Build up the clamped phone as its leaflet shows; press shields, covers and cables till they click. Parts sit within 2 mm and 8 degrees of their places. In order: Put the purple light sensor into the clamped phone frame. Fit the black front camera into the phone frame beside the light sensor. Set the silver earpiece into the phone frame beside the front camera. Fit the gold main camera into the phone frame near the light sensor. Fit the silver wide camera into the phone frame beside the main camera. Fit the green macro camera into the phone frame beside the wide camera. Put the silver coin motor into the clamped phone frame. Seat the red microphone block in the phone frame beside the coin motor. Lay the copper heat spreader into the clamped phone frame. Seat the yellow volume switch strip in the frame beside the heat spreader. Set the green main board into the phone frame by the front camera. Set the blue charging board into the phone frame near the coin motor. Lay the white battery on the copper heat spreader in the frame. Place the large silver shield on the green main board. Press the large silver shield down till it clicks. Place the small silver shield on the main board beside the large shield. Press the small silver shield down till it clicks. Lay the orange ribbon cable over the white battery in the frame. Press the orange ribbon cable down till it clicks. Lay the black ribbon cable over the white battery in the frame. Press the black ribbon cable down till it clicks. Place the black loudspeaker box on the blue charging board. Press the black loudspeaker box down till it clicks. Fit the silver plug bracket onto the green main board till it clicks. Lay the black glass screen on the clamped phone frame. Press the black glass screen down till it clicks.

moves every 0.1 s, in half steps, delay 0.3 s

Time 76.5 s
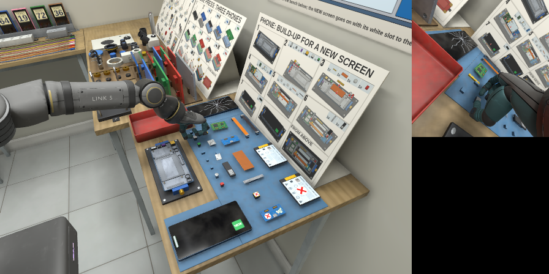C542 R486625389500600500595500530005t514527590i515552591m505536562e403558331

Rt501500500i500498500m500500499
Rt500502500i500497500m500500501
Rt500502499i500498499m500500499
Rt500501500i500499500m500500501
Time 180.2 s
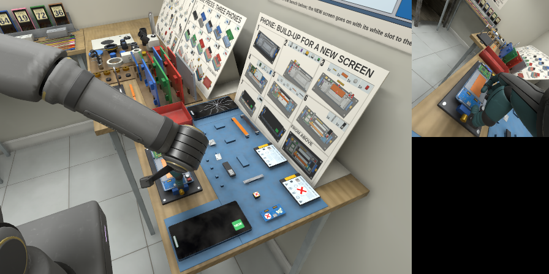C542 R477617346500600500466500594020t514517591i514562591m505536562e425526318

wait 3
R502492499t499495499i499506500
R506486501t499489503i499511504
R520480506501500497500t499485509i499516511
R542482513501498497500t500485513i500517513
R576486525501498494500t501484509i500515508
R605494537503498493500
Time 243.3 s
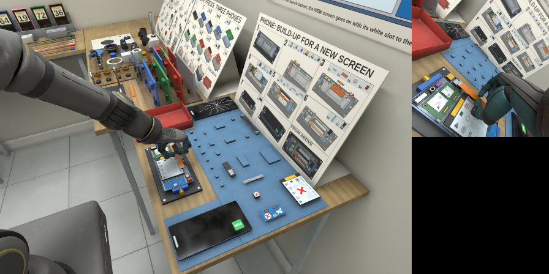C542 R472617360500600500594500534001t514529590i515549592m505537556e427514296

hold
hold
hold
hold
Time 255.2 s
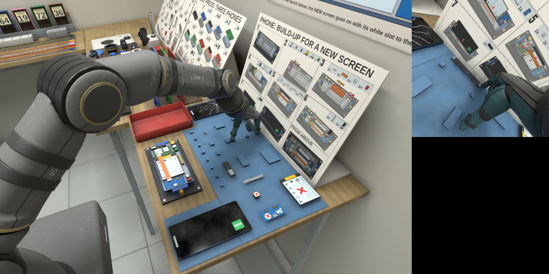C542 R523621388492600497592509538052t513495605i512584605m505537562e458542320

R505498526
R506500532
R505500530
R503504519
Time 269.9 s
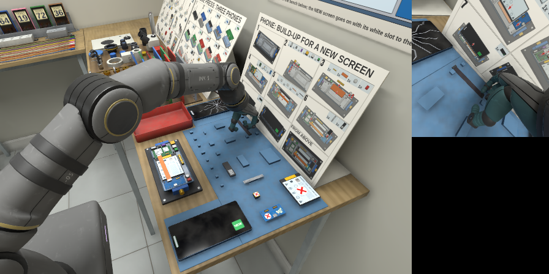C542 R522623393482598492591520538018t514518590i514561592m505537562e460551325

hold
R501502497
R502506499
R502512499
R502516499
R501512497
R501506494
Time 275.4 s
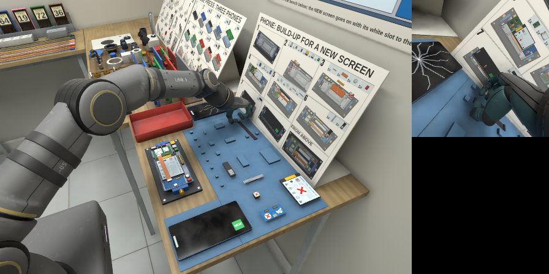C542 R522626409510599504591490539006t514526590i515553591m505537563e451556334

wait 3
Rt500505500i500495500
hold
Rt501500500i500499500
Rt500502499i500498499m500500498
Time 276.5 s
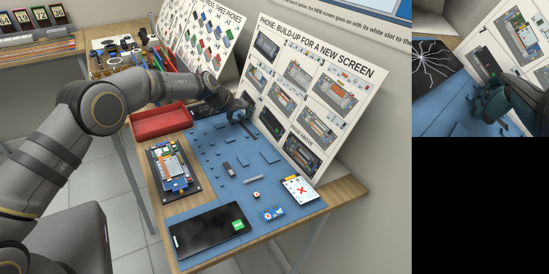C542 R522627408510599504591490540001t515529590i515549591m505537562e451557334

hold
Ri500497499m500500498
R502496499m500500498
R502492499
R502486499
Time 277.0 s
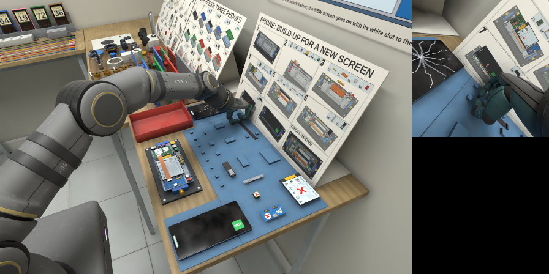C542 R522627408510599504591490540001t515530590i515549591m505537557e451557334

R499476498
R495476496
R488480496
R472490494
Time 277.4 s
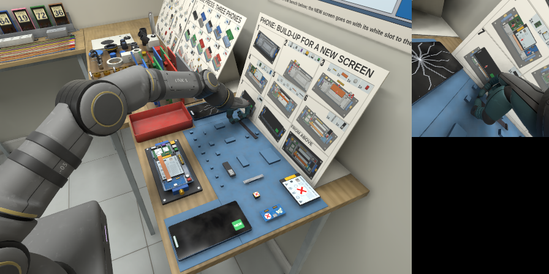C542 R522624409510599504591490540001t515530590i515549592m505537556e451556333

R452496493499502503500
R436498489
R427500487
R426502486
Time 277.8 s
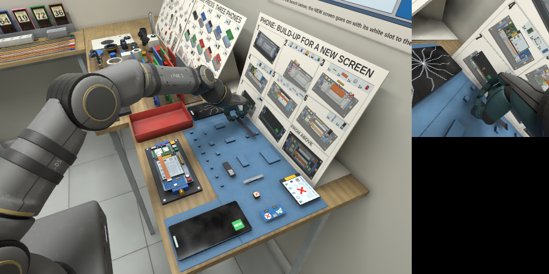C542 R516623408509600504592490539001t515530590i515549592m505537556e448551333

R432502487500502500500
R446502490
R464500492
R483498496
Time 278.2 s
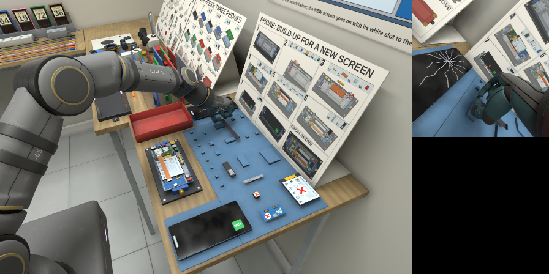C542 R505623406509600504592490539001t515530590i515549592m505537556e438545333

R493498497
R499500498
hold
hold
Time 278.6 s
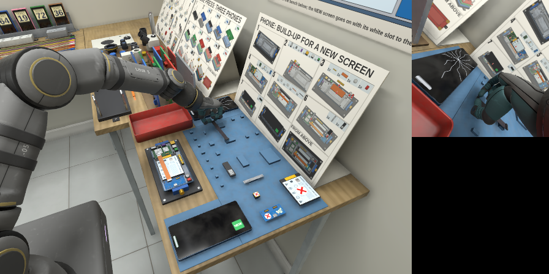C542 R500623405509600504592490538001t515530590i515549592m505537556e435543333

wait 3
R502502499500504500500
R503504501500508500500
R503506501500510500500
R504506500500508500500
R502506499
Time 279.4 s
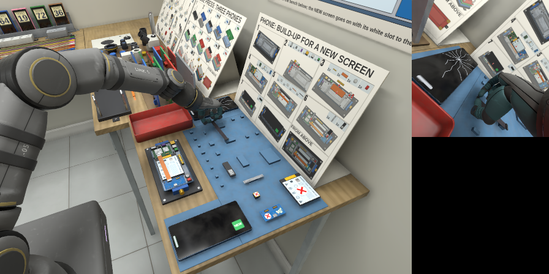C542 R500624406509600503593490536001t515530590i515549592m505537556e434544333

R502506499500502500500
hold
hold
hold
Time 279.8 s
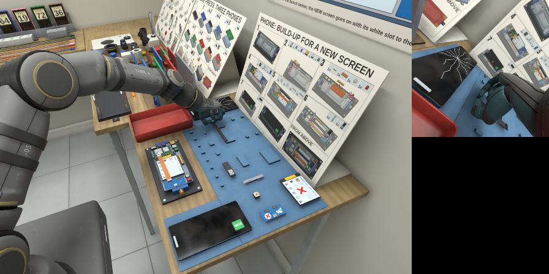C542 R500625406509600503594490533001t515530590i515549592m505537556e434545334

hold
hold
Rt500502499i500499499
Rt501500500i500499500
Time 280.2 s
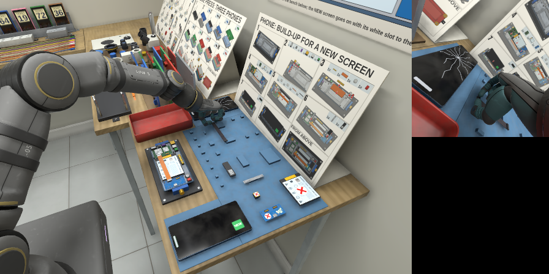C542 R500625406509600503594490533001t515530590i515549592m505537556e434545334

Rt500499500i500501500
Rt500498500i500502500
Rt500497500i500503500
Rt499492500i499508500m500500503
Rm500500505
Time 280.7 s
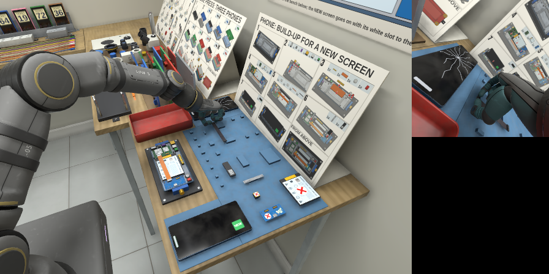C542 R500625406509600503594490533002t515529590i515550592m505537556e434545334

Rm500500505
Rm500500504
hold
hold
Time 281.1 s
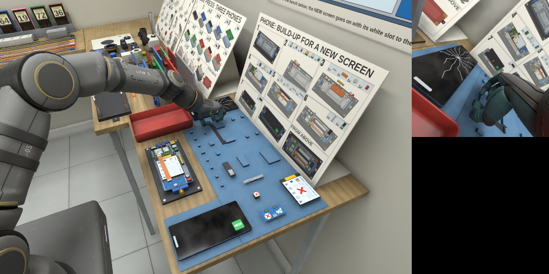C542 R500625406509600503594490533012t514522590i514557592m505537559e434545334

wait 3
R501496497
R501488497
R501482494
R503480491499500503500
R506482480499498506500
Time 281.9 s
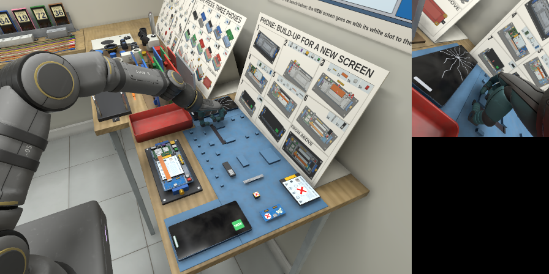C542 R500624406509600503594490533013t514521590i514558592m505537562e434545334

R509488463498494508500
R513492446497492509500
R515496438495492510500
R515496445497494509500
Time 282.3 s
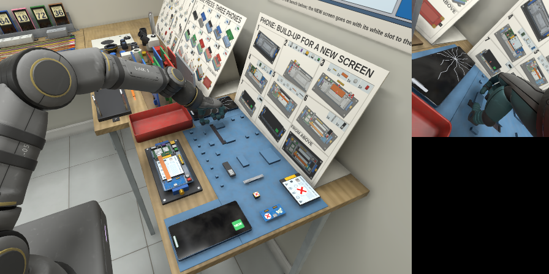C542 R501622403507600503594493534013t514521590i514558592m505537562e435541331

R511498462497496507500
R506500477
R503500491499498503500
hold
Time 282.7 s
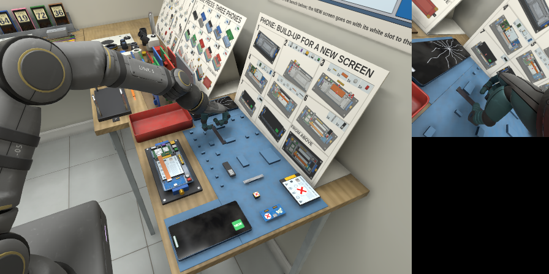C542 R503621393501600501593499538013t514521590i514558592m505537562e438535326

hold
hold
hold
R501498497
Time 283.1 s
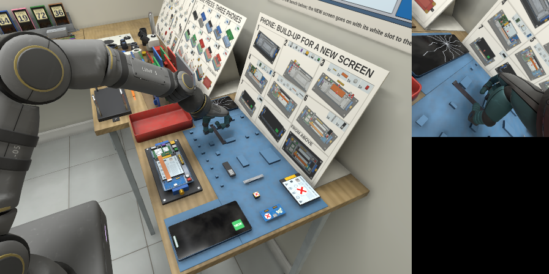C542 R503621392500600500592500539013t514521590i514558592m505537562e439535325

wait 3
R499500506t501505500i501495500
R497502514500502500500
R490506533501504497500
R485510550501506497500t500500499i500499499
R480514561502508496500t500501499i500498499m500500498
R482518557t500501500i500499500m500500501
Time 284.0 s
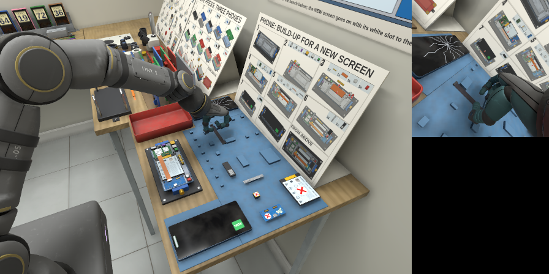C542 R503622394500600500592500538008t515525591i515554592m505537562e439536327

R488520541501504497500t500499500i500498500m500500501
R495520522t500500501i500500501
R498516508502502499500t500501500i500499500
R500512500t500501500i500501500
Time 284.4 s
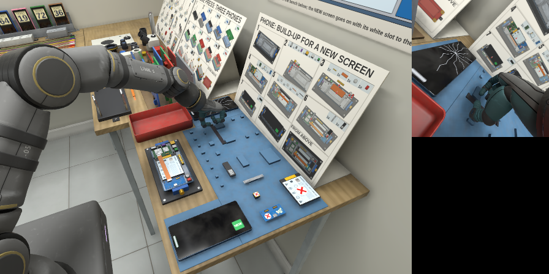C542 R499625404502600501594498534006t515526590i515552591m505536562e437544332

hold
R501502497500500500500
hold
R502498499
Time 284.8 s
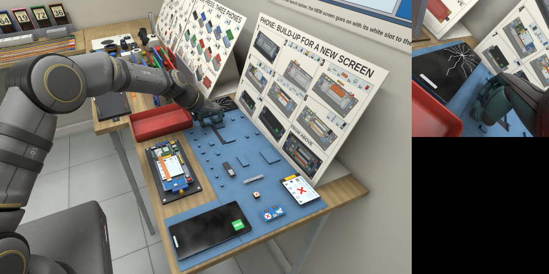C542 R499627406503600501594497533005t515526590i515552591m505536562e437546334

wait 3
Rt500502500i500498500
Rt500504500i500496500
Ri500496500
Rt500499500i500499500
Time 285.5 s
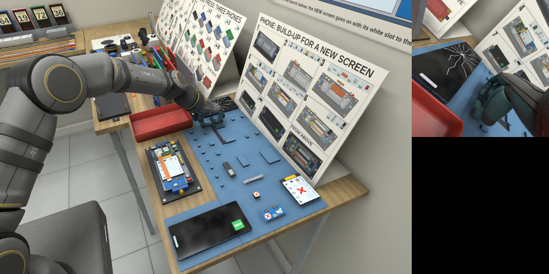C542 R499627406503600501594497533004t515527590i515552591m505537563e437546334

Rt500501499i500499499m500500498
Rm500500497
Rt500502499i500498499
Rm500500497
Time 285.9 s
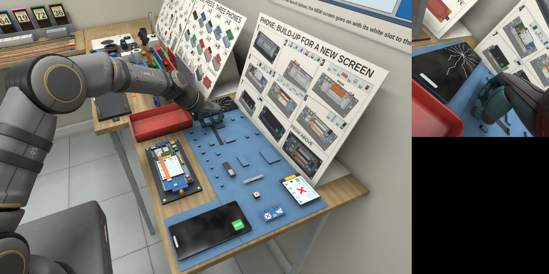C542 R499627406503600501594497533002t515528590i515550591m505537562e437546334

Rt500502500m500500497
R501496497i500498500
R501492497m500500498
R499488498t500503499m500500498
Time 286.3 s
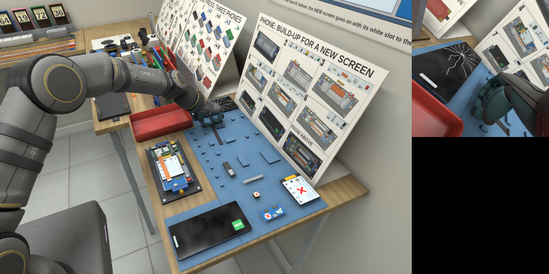C542 R499627406503600501594497533001t515529590i515549591m505537558e437546334

R500484500i500497499
R503486501
R507490500
R512496500
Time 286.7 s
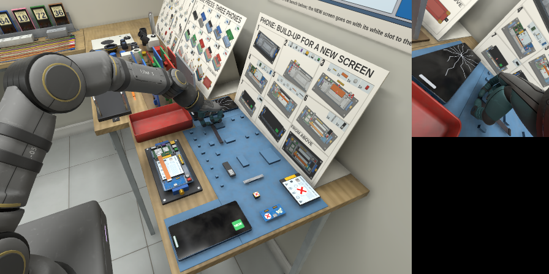C542 R499625406503600501594497534001t514529590i515549592m505537556e437545333

R513500501
R511502502
R506504501
R503504501
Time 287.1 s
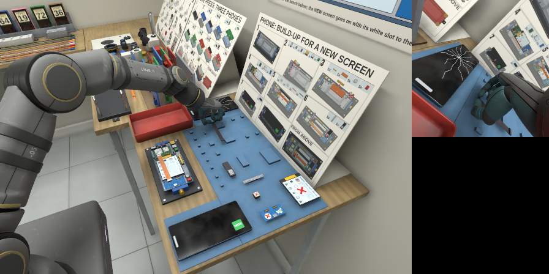C542 R500625406503600501594497533001t514529590i515549592m505537556e438545333

hold
R502502499
hold
hold
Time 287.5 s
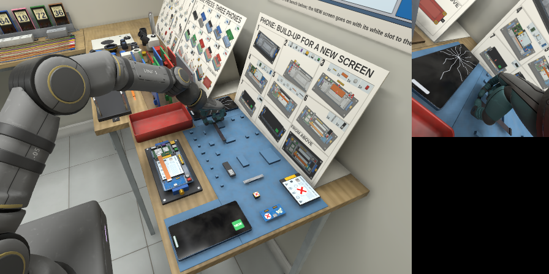C542 R501625406503600501594497533001t514529590i515549592m505537556e439546334

hold
hold
Rt500502499i500499499
Rt500499500i500499500
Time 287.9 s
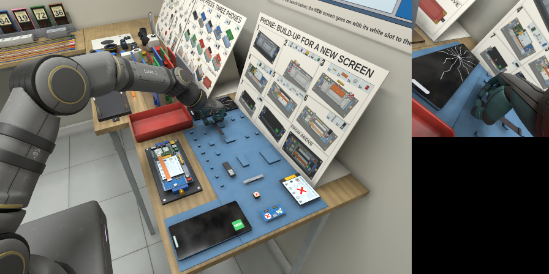C542 R501626406503600501594497533001t514529590i515549592m505537556e439546334

Ri500501500
Rt500498500i500502500
Rt500497500i500503500
Rt500495500i499505500m500500501
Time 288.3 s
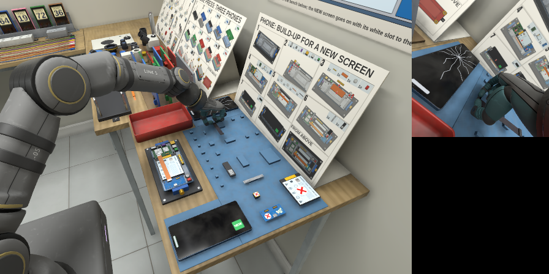C542 R501626406503600501594497533001t514529590i515548592m505537556e439546334

Rt499491501i498510500m500500503
Rt500492500i499509500m500500505
Rm500500505
Rt500497500
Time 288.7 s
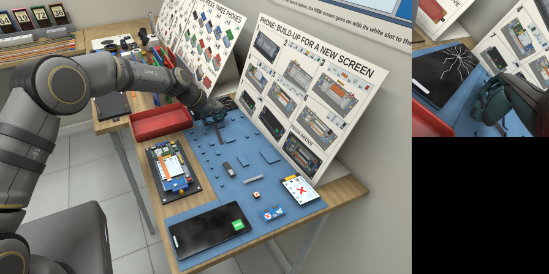C542 R501626406503600501594497533009t514524590i515554592m505537557e439546334

Rm500500502
hold
R501494497m500500501
R501488497
R501482494
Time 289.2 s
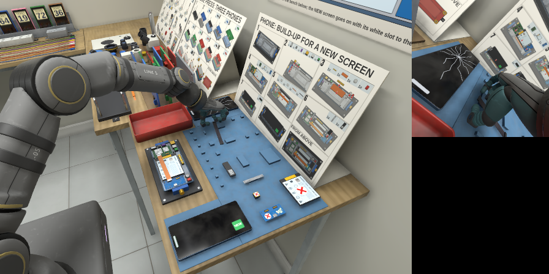C542 R501626406503600501594497533018t514518591i514560592m505536562e439546334

R502480492498498504500
R506484477495498510500
R512490459493496519500
R516492444492494524500
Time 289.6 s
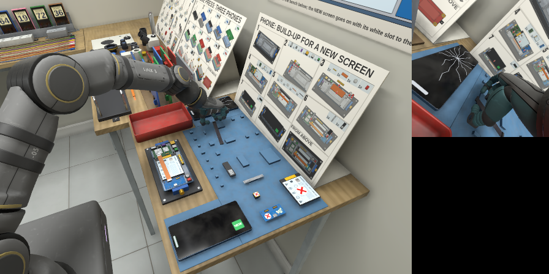C542 R501623406502600501594497534018t514518591i514560592m505536562e439545333

R516494440489494526500
R513494446489494524500
R509496463492496517500
R506498480
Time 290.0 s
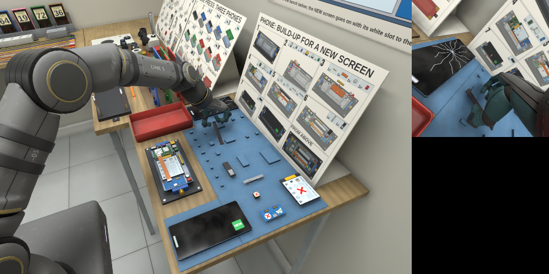C542 R503622396488599495592513537018t514518591i514560592m505536562e445540327

R503498491499498506500
hold
hold
hold
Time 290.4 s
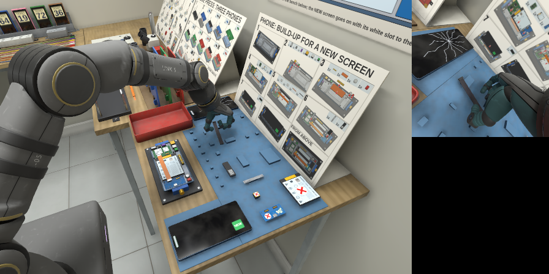C542 R504621393482598492591519538018t514518591i514560592m505536562e448539324

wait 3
R499500498502502499500t500505500i500495500
R500500500502504496500
R500500500508508490500i500495500
R499502503512514485500i501495500
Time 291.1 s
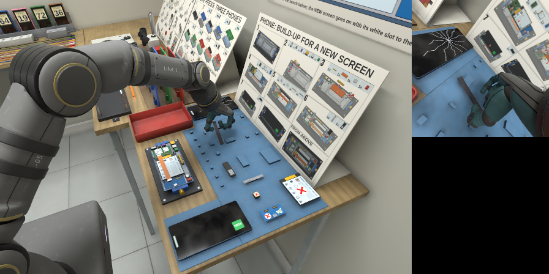C542 R504621393482598493591519538015t514520591i514558592m505536562e449539324

R499504506516522477500t500502500
R498506508519526474500i500498500
R498506508520524473500t501503500e441504524
R499504506519520478500t500500499i500498499
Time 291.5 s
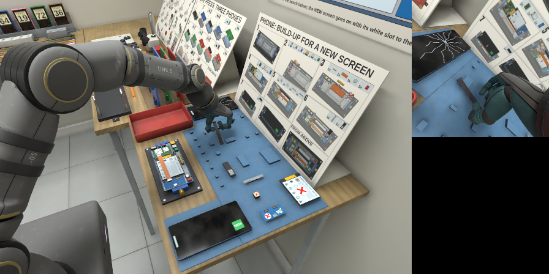C542 R504622394491600501595508530009t514523591i515553592m505536562e444537326

R499502503514514484500t501501499i501497499m500500498
R500500500508510490500t500499500i500499500m499500500
Rt500502499i500498499m500500499
Rt500501501i499502501m500500501
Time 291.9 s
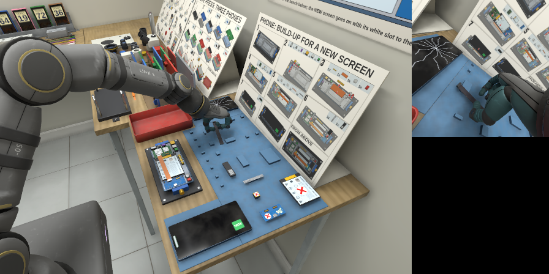C542 R504623395504599511598494519007t514525590i515551591m505536562e435538329

R502500499t500501500
hold
hold
hold
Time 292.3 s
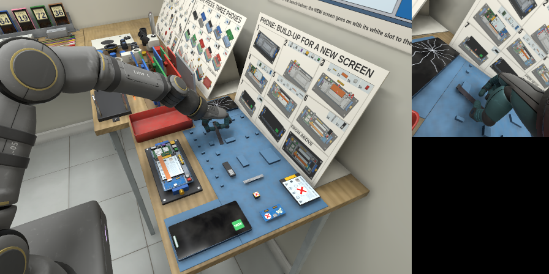C542 R504623395506599512598492517006t515526590i515553592m505536562e433539330

R502502499
R502504499
R502510499
R501514497
R499516498
R500512500
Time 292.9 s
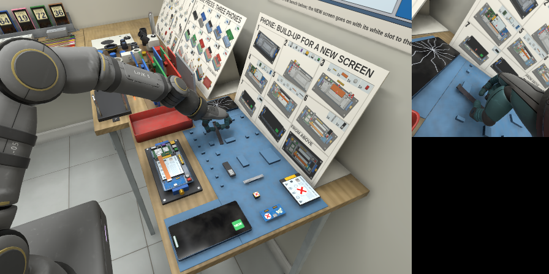C542 R504624395506599512598492517006t515526590i515553592m505536562e433539330

hold
hold
hold
hold
